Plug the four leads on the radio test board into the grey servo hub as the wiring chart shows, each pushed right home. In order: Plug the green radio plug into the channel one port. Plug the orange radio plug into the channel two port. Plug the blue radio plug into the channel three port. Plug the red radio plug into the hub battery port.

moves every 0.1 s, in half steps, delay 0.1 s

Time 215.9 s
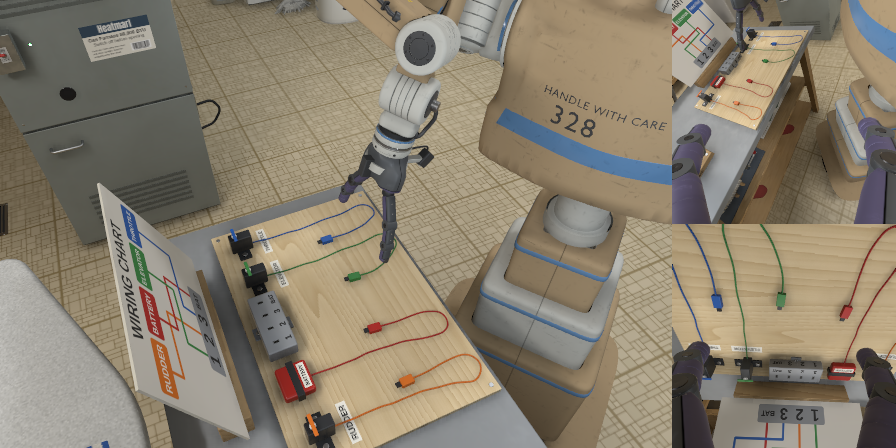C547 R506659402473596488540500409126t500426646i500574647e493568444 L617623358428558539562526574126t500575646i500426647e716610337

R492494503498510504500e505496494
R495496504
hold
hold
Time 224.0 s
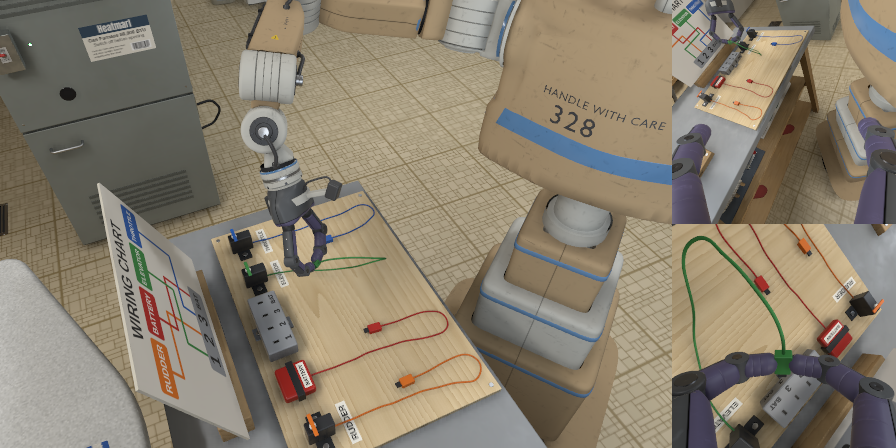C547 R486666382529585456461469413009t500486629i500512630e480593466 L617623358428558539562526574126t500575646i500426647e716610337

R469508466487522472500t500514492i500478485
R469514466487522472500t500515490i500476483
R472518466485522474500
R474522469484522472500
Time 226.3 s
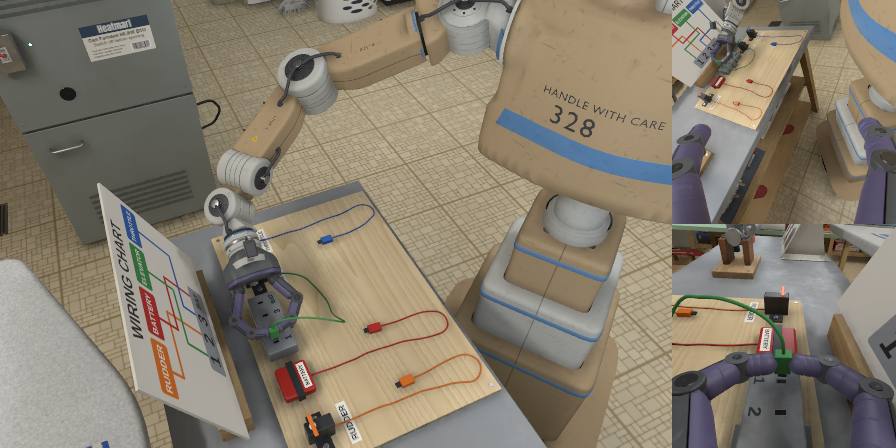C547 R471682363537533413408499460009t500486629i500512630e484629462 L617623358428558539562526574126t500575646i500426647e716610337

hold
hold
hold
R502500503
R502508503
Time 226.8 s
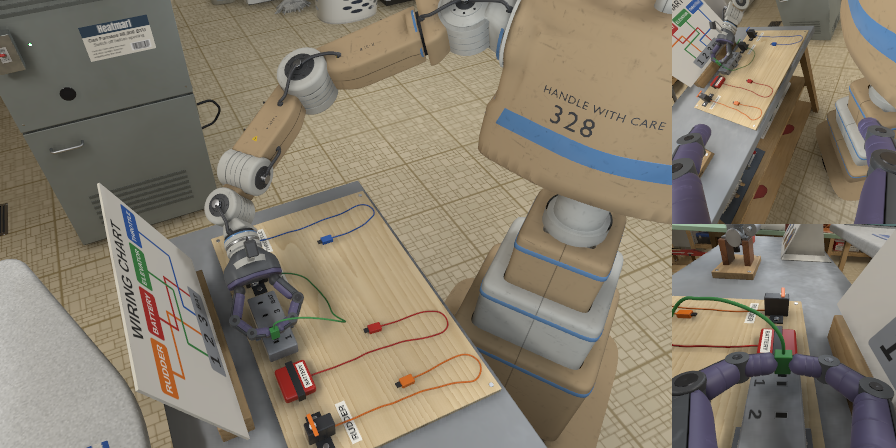C547 R471682363537533413408499460009t500486629i500512630e484629462 L617623358428558539562526574126t500575646i500426647e716610337

R501512502
R500512503
R501510502
R503510500
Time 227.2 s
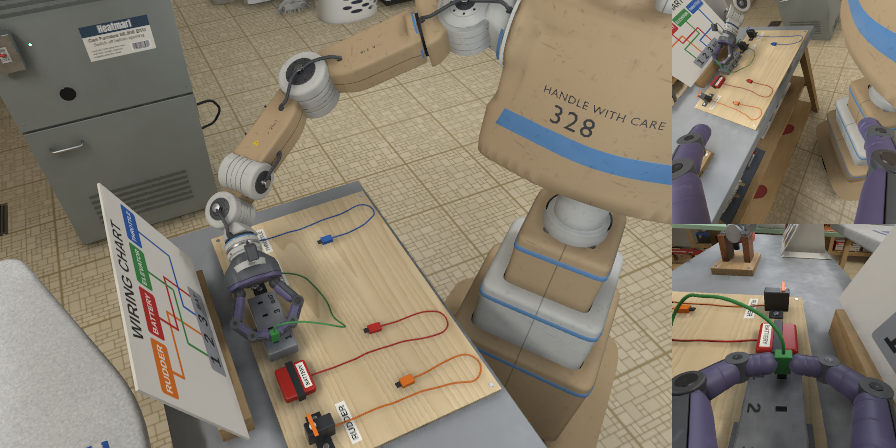C547 R471685363537533413408499460009t500486629i500512630e485631461 L617623358428558539562526574126t500575646i500426647e716610337

R504512502t500508495i500486491
R502510503t500510495i500484490
Rt500511493i500482488
R501508502t500513492i500479486
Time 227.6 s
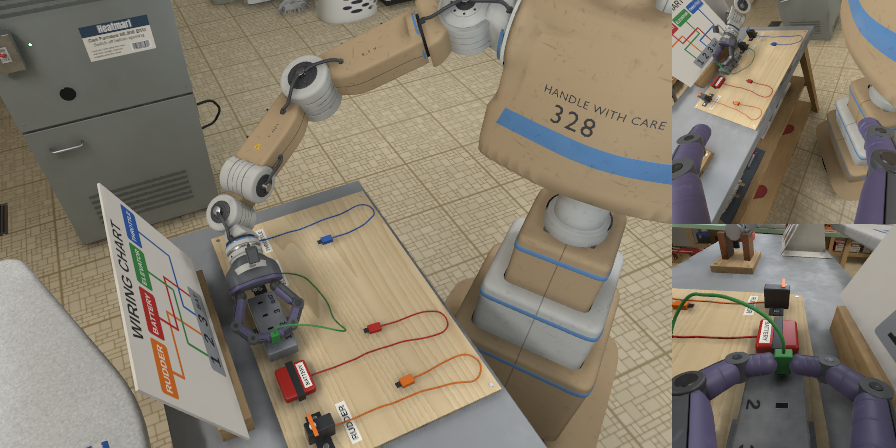C547 R471686363537533413408499460009t500486629i500512630e485632460 L617623358428558539562526574126t500575646i500426647e716610337

Rt500514491i500477484
R503506500t500515491i500476483
R503504500
R503506500
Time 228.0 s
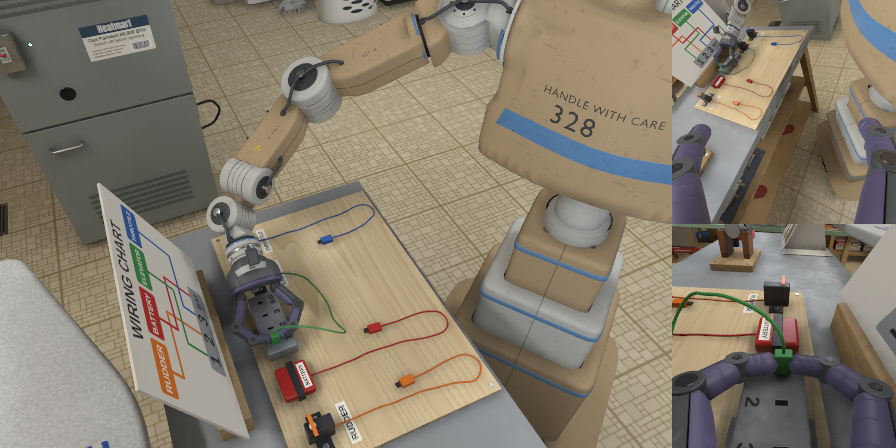C547 R471687363537533413408499460009t500487629i500512630e485632460 L617623358428558539562526574126t500575646i500426647e716610337

R503508500
hold
R503510500
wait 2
R503510500502500499500
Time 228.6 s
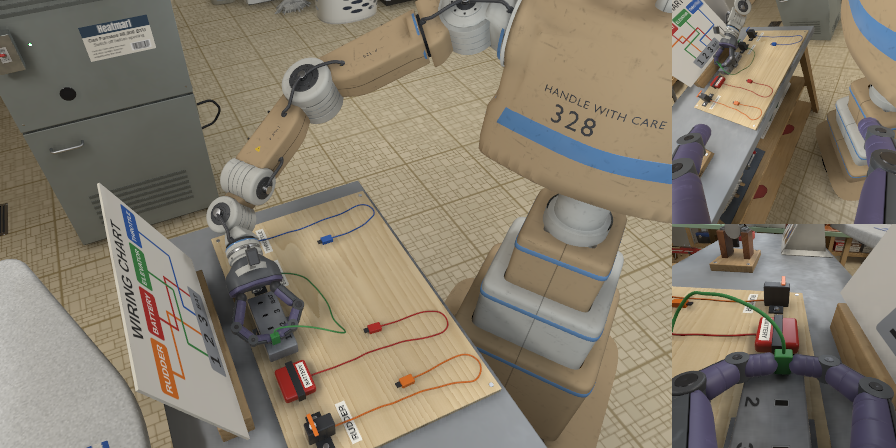C547 R471687363537533413408499460009t500487629i500512630e486632459 L618623358428558539562526574126t500575646i500426647e715610337

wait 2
R503504500
R503500500
R503496500
R503494500
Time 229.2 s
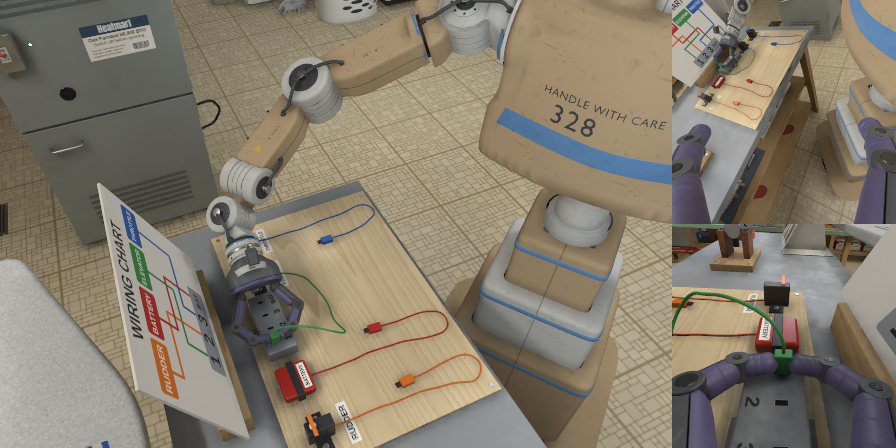C547 R471687363537534413408499460009t500487629i500512630e485632459 L617623358428558539562526574126t500575646i500426647e715610337

hold
hold
R503498500
R503500500
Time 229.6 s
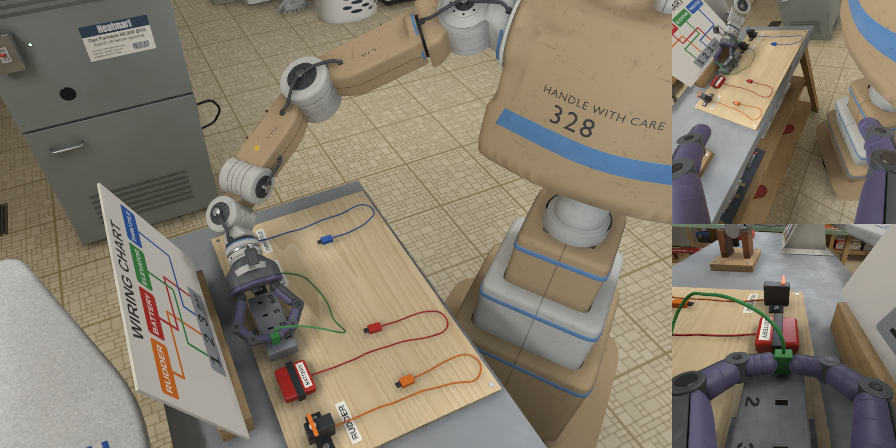C547 R471687363537534413408500460009t500487629i500512630e485632460 L617623358428558539562526574126t500575646i500426647e716610337

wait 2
Rt500512493i500481488
Rt500504498i500493497
Rt500499500i500501500
Rt500497500i500503500
Rt500495500i500505500
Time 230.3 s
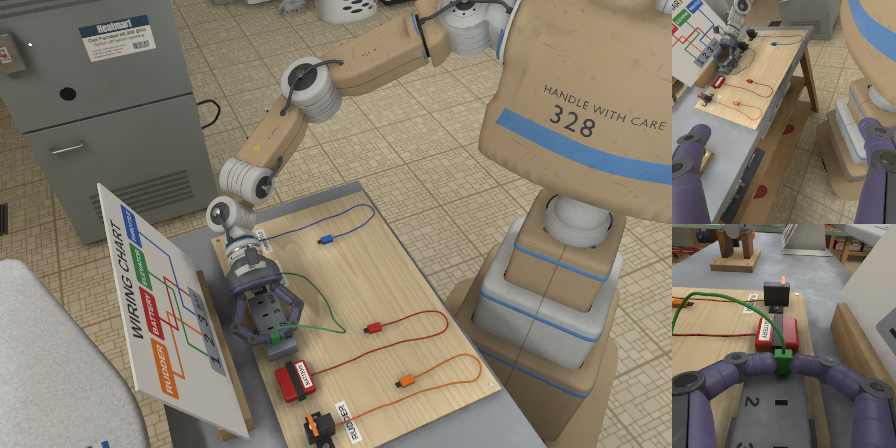C547 R471687363537533413408500460011t500485629i500513630e485632460 L617623358428558539562526574126t500575646i500426647e716610337

Rt500493500i500508500
Rt500496500i500506500
hold
R501496504t500500501
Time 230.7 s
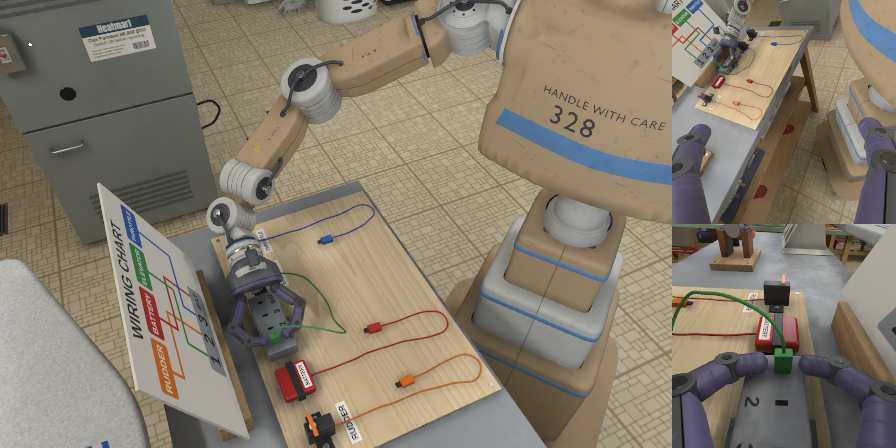C547 R471687363537533413408500460024t500479629i500520630e486632459 L617623358428558539562526574126t500575646i500426647e716610337

R499494508
R498488514
R495478524502496506500
R491468532505490514500
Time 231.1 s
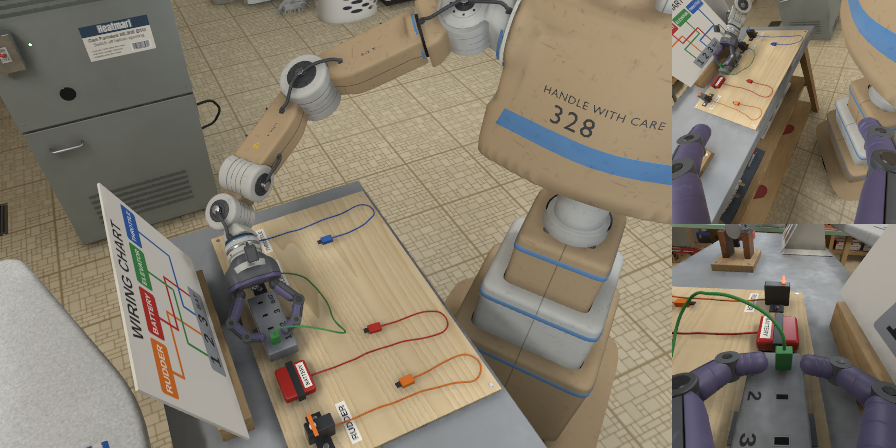C547 R470686365537534414408499460025t500479630i500520630e485632461 L617623358428558539562526574126t500575646i500426647e716610337

R497460532507484520500
R503456528511480524500
R512452519512480529500
R523450510512478529500
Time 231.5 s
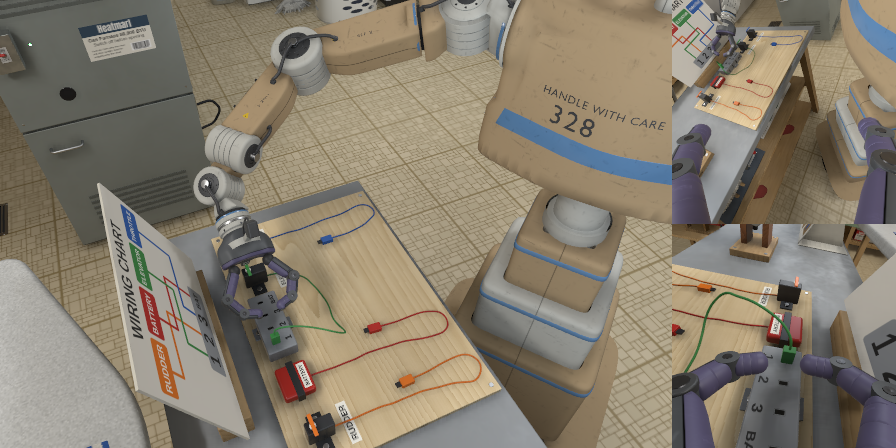C547 R470678371541545421415487449025t500479630i500520630e481621466 L617623358428558539562526574126t500575646i500426647e716610337

R533454500513478528500
R540458493513478528500
R544466489512478529500
R546474485512478529500
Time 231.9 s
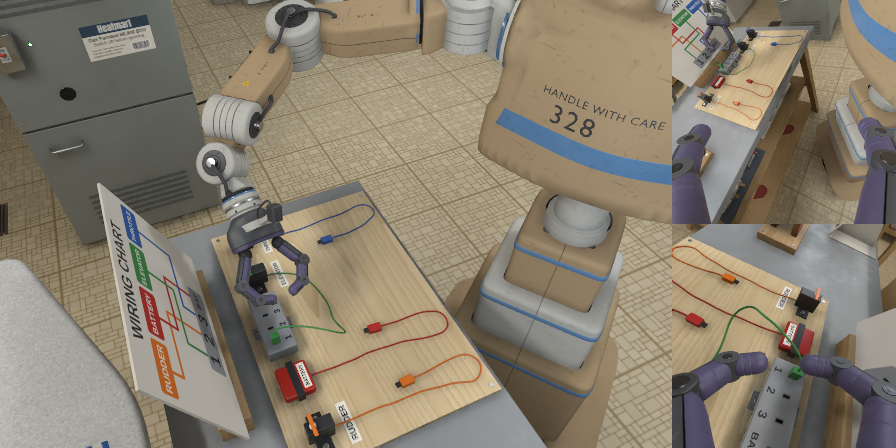C547 R477669371541560432428475435025t500479630i500520630e480609466 L617623358428558539562526574126t500575646i500426647e716610337

R548478481513478528500
R550482480513478528500e503460455
R550488480512478529500
R549492478512480529500
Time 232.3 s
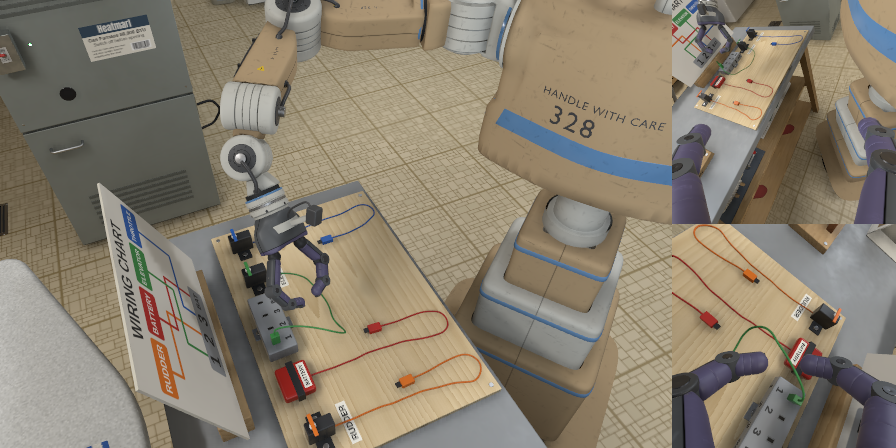C547 R487666367536575444446468422025t500479630i500520630e480601460 L617623358428558539562526574126t500575646i500426647e716610337

R550496477512480529500
R550498477510480527500
R550502477512478526500
R550506480513478528500
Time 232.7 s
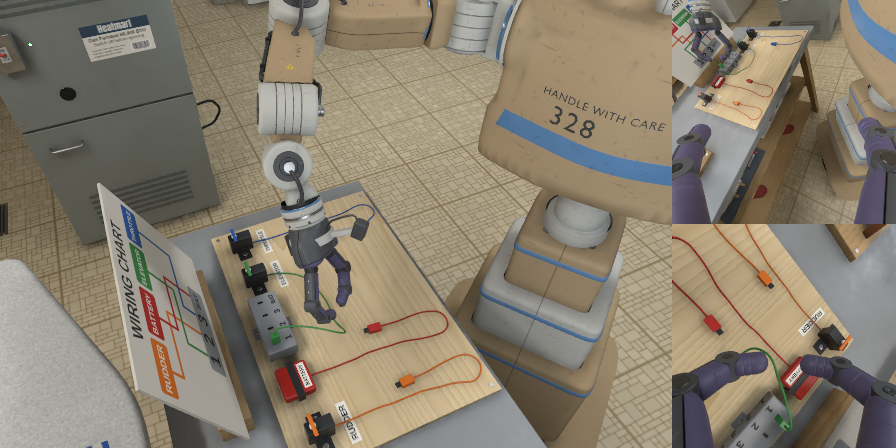C547 R497666362527586456467465412025t500479630i500520630e482595449 L617623358428558539562526574126t500575646i500426647e715610337

R547508479512480529500
R547512479512480529500
R547514479512480529500
R546518481510480527500e550480427
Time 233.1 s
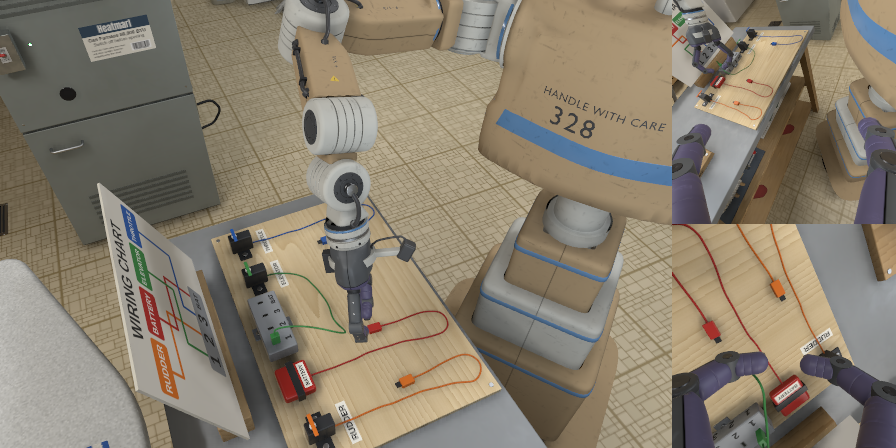C547 R508669357514594468489469406025t500479630i500520630e489590435 L617623358428558539562526574126t500575646i500426647e716610337

R543522480510480527500
R542524483510480530500
R539528486510480530500
R536532485510478527500
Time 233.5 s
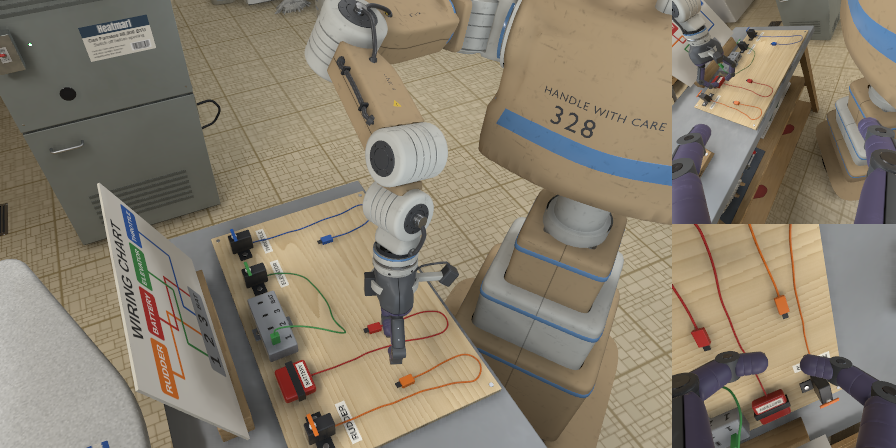C547 R517675353497597476510477403025t500479630i500520630e500587420 L618623358428558539562526574126t500575646i500426647e716610337

R529536488510480527500
R524536492512480529500
R516530495512480529500
R508522501509480528500
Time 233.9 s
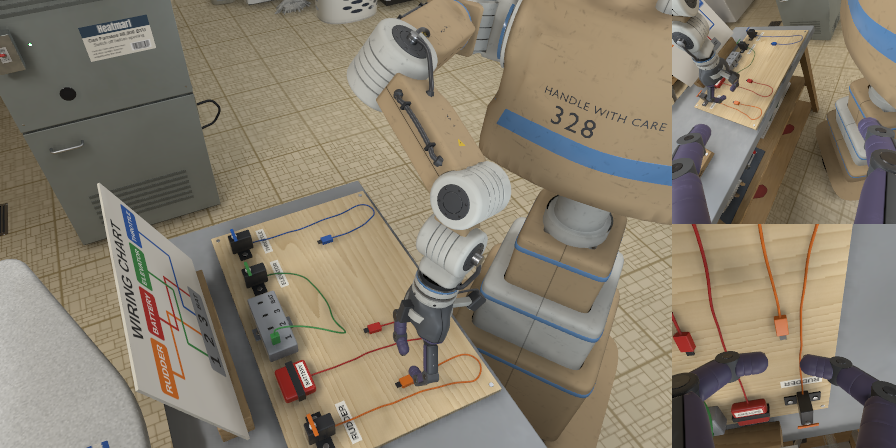C547 R522683350480597484529490405025t500479630i500520630e515590407 L618623357428558539562526574126t500575646i500426647e716610337

R504516502507482522500
R501508502505488516500
hold
R501500504
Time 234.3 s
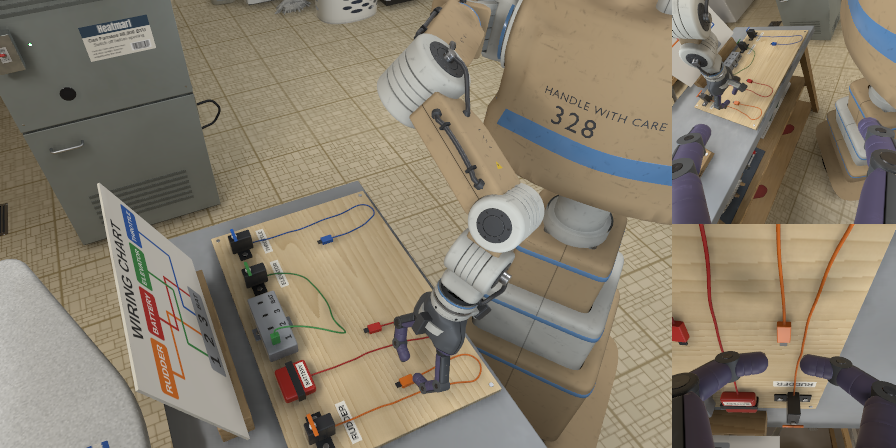C547 R523687350467593485540500408025t500479630i500520630e525593401 L618623358428558539562526574126t500575646i500426647e715610337

R501498504500500500500
R500498503
hold
hold
R500506503
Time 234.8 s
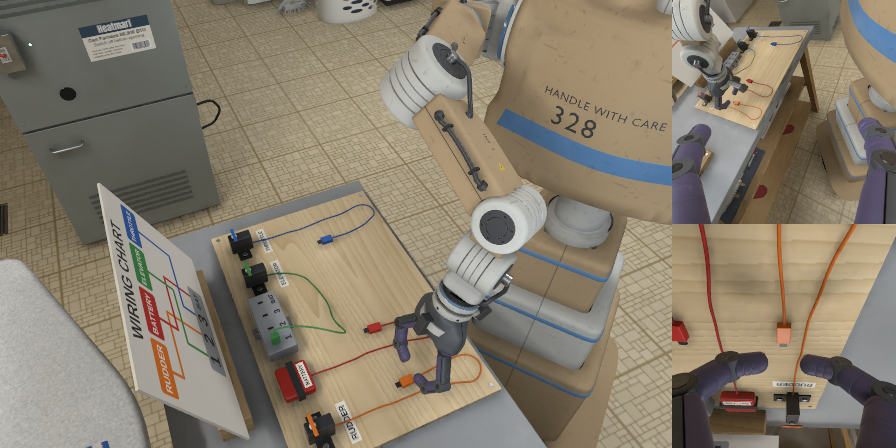C547 R523687350467593486540500408025t500479630i500520630e526593401 L618623358428558539562526574126t500575646i500426647e715610337

R498516501
R498524501500498500500
R497528502
R497526502498498501500
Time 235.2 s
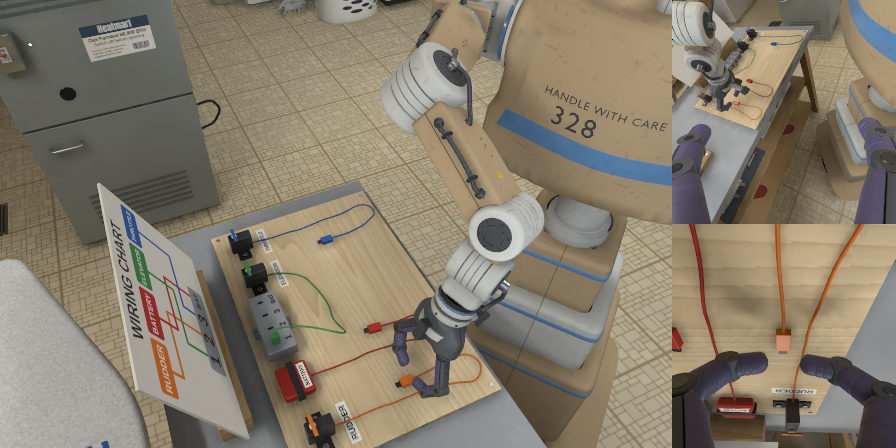C547 R523690350467593486541500409025t500479630i500520630e526596400 L618623358428558539562526574126t500575646i500426647e715610337

R500520503
R500512503500498500500
R500506503
R500502503e499514498
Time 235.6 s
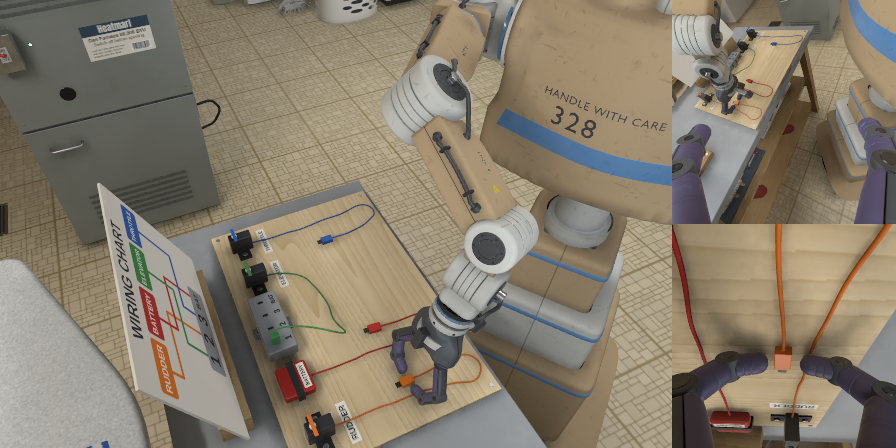C547 R522695349467593485542500409025t500479630i500520630e526599400 L618623358428558539562526574126t500575646i500426647e715610337

Ri500500501
Ri500500501
hold
Rt500505500i500496501
hold
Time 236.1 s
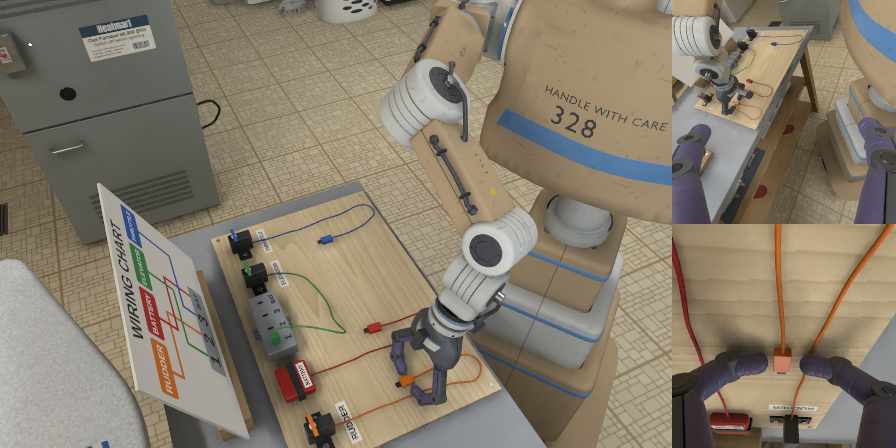C547 R522696349467593485542500409024t500479630i500520630e526600400 L618623358428558539562526574126t500575646i500426647e716610337

Rt500504500i500495501
Rt500503500i500495500
Ri500495500
Rt500503500i500495500
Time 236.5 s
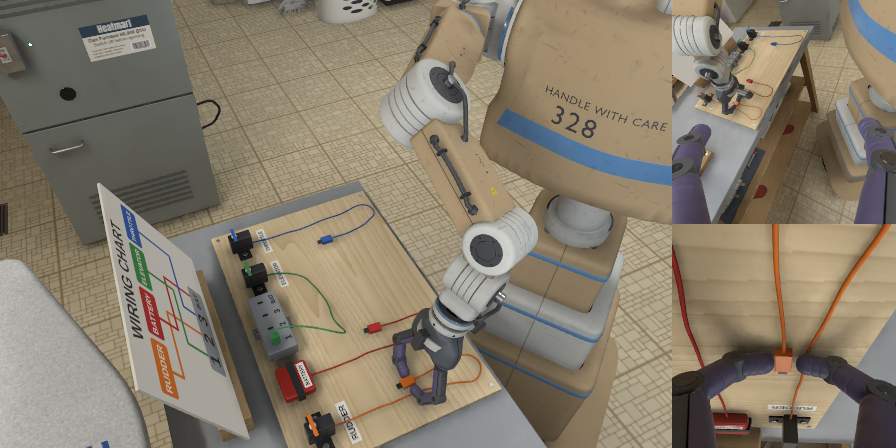C547 R523696349467593485542500409016t500484630i500517631e526600400 L618623358428558539562526574126t500575646i500426647e715610337

Rt500503500i500495500
Rt500499500i500499500
Rt500505496i500490495
Rt500512492i500480488
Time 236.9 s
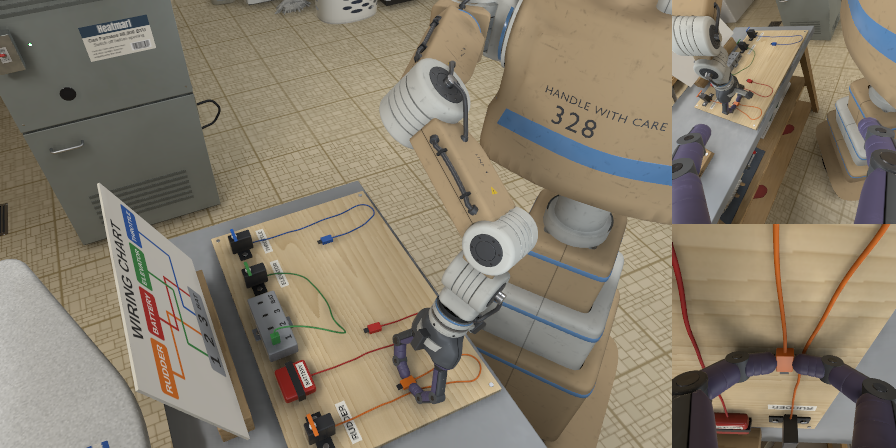C547 R523696349467593485542500409012t500486630i500514631e526600400 L618623358428558539562526574126t500575646i500426647e715610337

Rt500516489i500475483
hold
hold
R498492504
R498482504t500516490
